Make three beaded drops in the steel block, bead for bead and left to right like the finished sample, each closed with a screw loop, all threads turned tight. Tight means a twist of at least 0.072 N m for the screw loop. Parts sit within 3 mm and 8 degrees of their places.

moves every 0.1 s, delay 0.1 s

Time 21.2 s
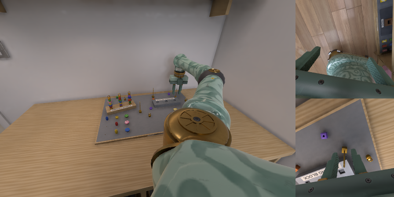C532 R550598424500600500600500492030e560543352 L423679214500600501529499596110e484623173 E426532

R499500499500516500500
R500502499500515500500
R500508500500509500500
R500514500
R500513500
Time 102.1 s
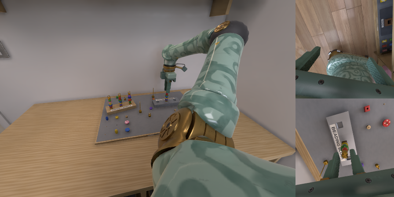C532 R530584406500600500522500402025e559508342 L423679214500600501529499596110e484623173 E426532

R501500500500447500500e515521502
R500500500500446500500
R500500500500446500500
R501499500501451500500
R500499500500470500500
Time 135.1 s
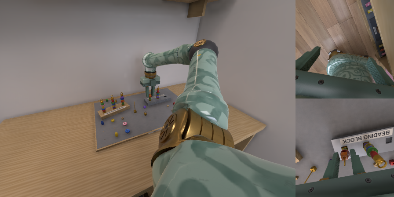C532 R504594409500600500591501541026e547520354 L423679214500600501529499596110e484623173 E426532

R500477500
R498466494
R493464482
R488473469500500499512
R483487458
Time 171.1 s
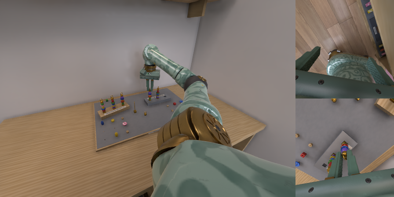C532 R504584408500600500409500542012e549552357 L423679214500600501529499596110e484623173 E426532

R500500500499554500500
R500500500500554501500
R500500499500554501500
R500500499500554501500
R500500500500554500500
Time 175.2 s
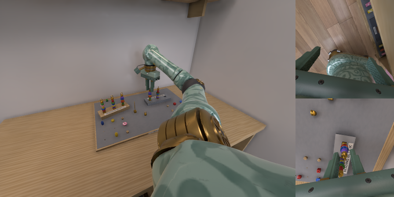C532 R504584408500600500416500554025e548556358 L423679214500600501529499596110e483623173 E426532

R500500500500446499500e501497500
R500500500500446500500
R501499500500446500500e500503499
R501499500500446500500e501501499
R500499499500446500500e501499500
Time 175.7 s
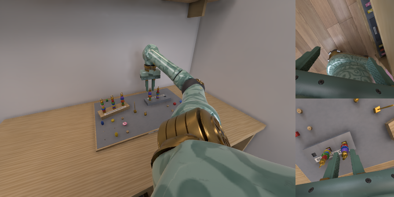C532 R504584409500600500410500456025e548555358 L423679214500600501529499596110e484623173 E426532

R500500499500446500500
R500500500500446500500e500500500
R500499500501447500500
R501499500501450500500
R500500500500469500500
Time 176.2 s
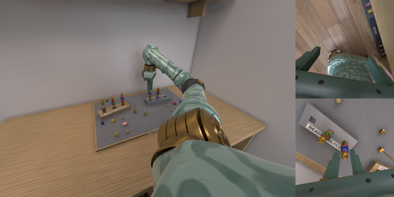C532 R504584408500600500489500401025e547556358 L424679214500600501529499596110e484623174 E426532

R500500500500489500500
hold
hold
R500499499500501500475
hold
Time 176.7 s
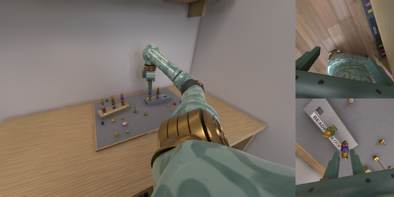C532 R504584408500600500499500400013e547557357 L424679214500600501529499596110e484623173 E426532

hold
R501500500
R501500500500504500500
R500500500500523500500
R500500500500543500500
R500500500500552500500
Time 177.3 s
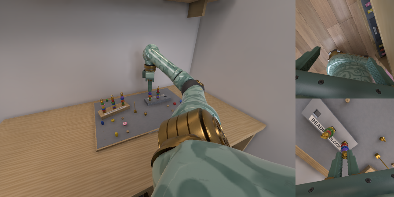C532 R504584409500600500465500406013e548555358 L424679214500600501529499596110e484623174 E426532

R500500499500554500500
R500500499500554501500
R500500499500554501500
R500500499499554501500
R500500500499554501500
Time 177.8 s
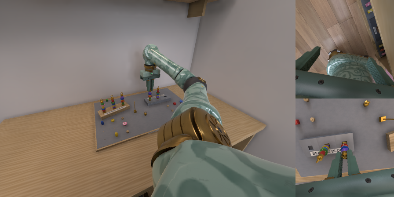C532 R504584408500600500402500482013e549553357 L423679214500600501529499596110e484623174 E426532

R500500500499554501500
R500500499500554500500
R500500499500554500500
R500500499500554501500
R500500499499554501500
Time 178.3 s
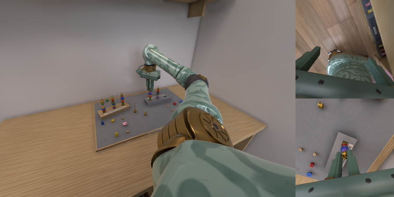C532 R504584408500600501435500576013e550550357 L424679214500600501529499596110e484623174 E426532

R500500500499554501500
R500500500500554501500
R500500499500554500500e499503500 Le500499500
R500500499500555501500
R500500500500554501500
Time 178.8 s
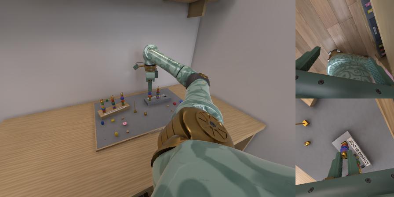C532 R504584408500600500522500598013e550550357 L423679214500600501529499596110e484623174 E426532

R500500500499554501500e499500500
R500500500499554500500
R500500499500554500500
R500500499500554501500e500501499
R500500499500554501500
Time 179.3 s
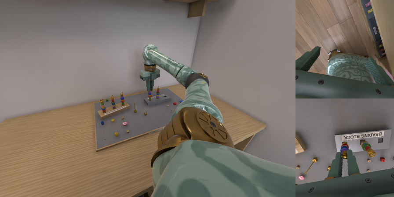C532 R504584409500600500598500521013e550550357 L423679214500600501529499596110e484623174 E426532

R500500500499554501500
R500500500500554501500e499501500
R500500499500555501500
R500500499500555501500
R500500499500550501512
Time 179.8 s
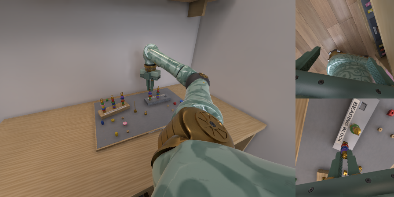C532 R504583408500600500574500433013e551549357 L424679214500600501529499596110e484623174 E426532

R500500500500530501500
R500500500500511500500
hold
hold
hold
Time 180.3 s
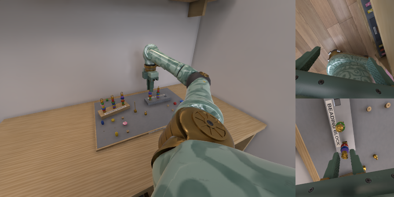C532 R504584408500600500544500410025e551548357 L424679214500600501529499596110e484623174 E426532

R500499500500477500500
R500499500500455500500
R500499500500448500500
R501500499500448500500
R501500499500448499500
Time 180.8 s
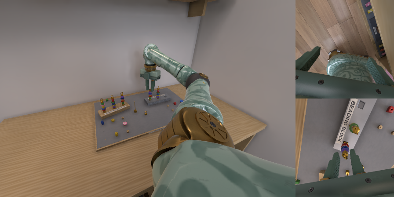C532 R504584408500600500596500473025e551550357 L424679214500600501529499596110e484623174 E426532

R500499500500448499500
R500499500500448500500
R500500500500448500500
R501500500500448499500
R501499500500449499500
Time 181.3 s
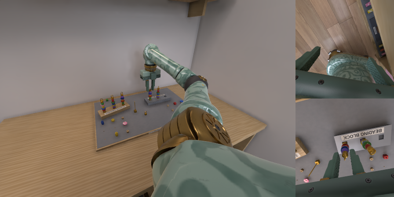C532 R504584408500600500575500566025e549552357 L424679214500600501529499596110e484623174 E426532

R500499500500448500500
R500500500500448500500
R500500500500448500500
R501499499500448499500
R501499499501448499500e500500500
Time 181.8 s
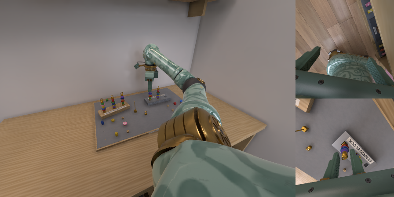C532 R504584408500600500485500599025e548555357 L424679214500600501529499596110e484623174 E426532

R500499500501448500500
R500500500500448500500e499499501
R500500500500448500500
R500499500500448500500e501498500
R500499499500449500500
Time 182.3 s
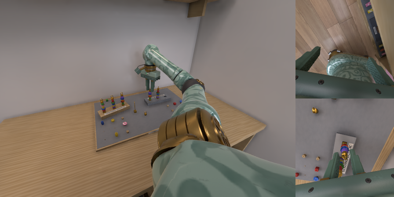C532 R504584409500600500413500550025e548555357 L424679214500600501529499596110e484623173 E426532

R500499499501448499500e501498500
R500500500501448500500
R501500500500448500500e500501500
R501499500500448499500
R500499500500448499500e501499499
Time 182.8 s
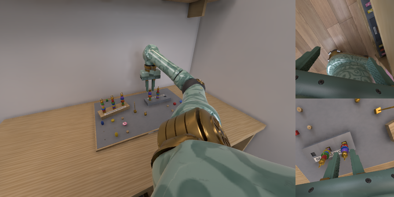C532 R504584409500600500411500454025e548556357 L423679214500600500529499596110e484623174 E426532

R499499499500448500500
R500500499500448500500e500501500
R501500500500452500500
R501499500500471500500
R500499500500490500500
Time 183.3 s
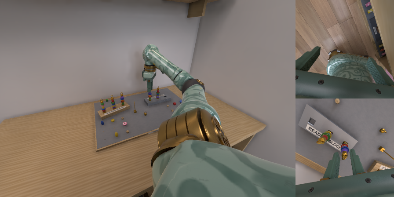C532 R504584408500600500476500403025e547556357 L423679214500600501529499596110e484623174 E426532

hold
hold
R500499500500500500475
hold
hold
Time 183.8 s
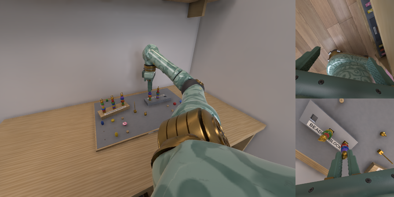C532 R504584409500600500478500402013e547556358 L423679214500600501529499596110e484623174 E426532

hold
R500500499500504500500
R500500499500523500500
R500500499500542501500
R500500499500550501500
R500500499500552500500
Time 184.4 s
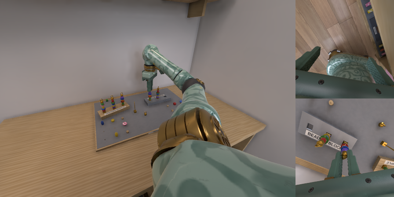C532 R504584408500600500439500421013e548555357 L423679214500600501529499596110e484623174 E426532

R500500500499552500500
R500500500499552501500
R500500499500552501500
R500500499500553501500
R500500499500553501500
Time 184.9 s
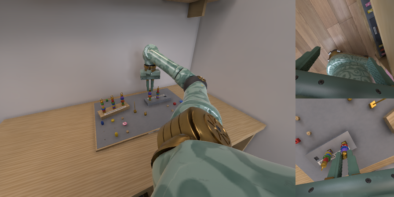C532 R504584409500600500400500509013e549552357 L423679214500600501529499596110e484623174 E426532

R500500499500552500500
R500500500500552500500
R500500500499552501500
R500500500500552501500
R500500499500552500500
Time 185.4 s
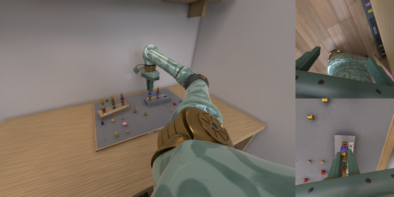C532 R504584409500600500464500593013e550550357 L423679214500600501529499596110e484623174 E426532

R500500499500552500500e500500499
R500500500500552501500
R501500500500552501500e499502500
R501500500499552500500
R500500500499552500500
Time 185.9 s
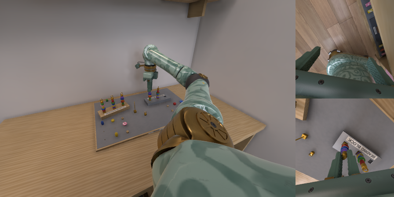C532 R504584409500600500550500587013e550550357 L423679214500600500529499596110e484623174 E426532

R500500499500553501500e500501499
R500500499500553501500
R500500499500553501500
R500500500500553500500e500500499
R500500500500553500500
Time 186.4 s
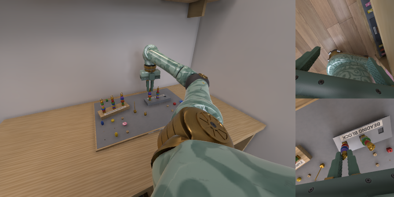C532 R504584409500600500600500494013e550550357 L423679214500600501529499596110e484623174 E426532

R500500500500552500500
R501500500500553501500e499503499
R501500500500553501500
R500500500500550501513
R500500499500531500500
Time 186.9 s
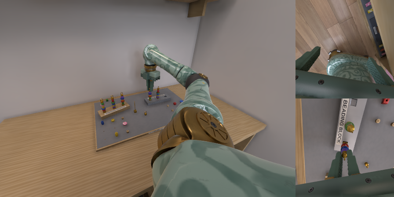C532 R504584409500600500559500419013e551549357 L424679214500600501529499596110e484623174 E426532

R500500499500511500500
hold
hold
hold
R498484497500494500500
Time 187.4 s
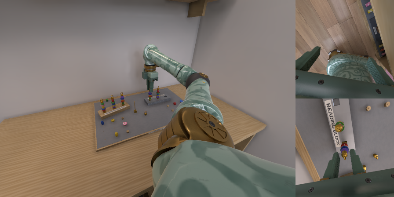C532 R504583408500600500544500410025e551549357 L424679214500600500529499596110e484623174 E426532

R494470492500486500500
R487471484501472500500
R480478477501460500505
R477487474500454499500
R477496473500453499500
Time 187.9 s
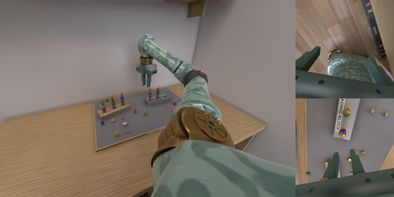C532 R494572398500600501590500456030e548547358 L424679214500600500529499596110e484623174 E426532

R477500473500453499500
R478503474499453499500
R478513474499454500500
R480524476499458500500
R487537485500472500500
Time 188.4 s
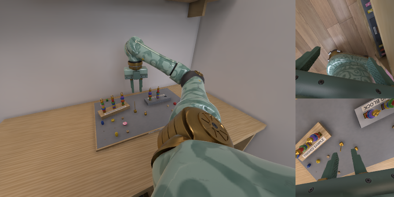C532 R483577385500600500595500532030e545548359 L424679214500600500529499596110e484623174 E426532

R494546493500488500500
R499543498499497501500
R500533500
R500518500500500500500
hold
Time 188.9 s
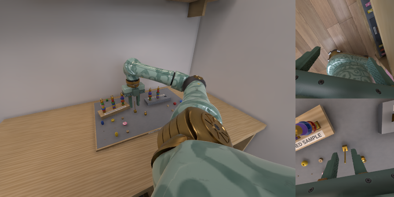C532 R482597383500600500590500543030e548552358 L424679214500600501529499596110e484623174 E426532

hold
hold
R501509500500502501500
R501518500500504501500
R501517500
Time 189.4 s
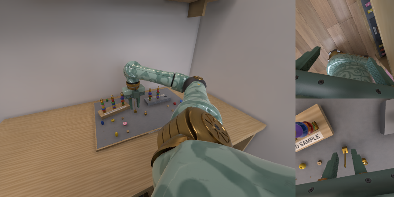C532 R482602383500600500592500540030e549553357 L424679214500600501529499596110e484623174 E426532

R501512500
R501506499
hold
hold
R500499500500500500470
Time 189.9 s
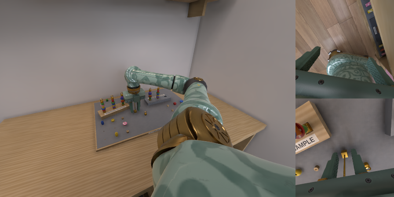C532 R482604383500600500592500540029e549554357 L424679214500600501529499596110e484623174 E426532

hold
hold
hold
hold
hold
R500485500
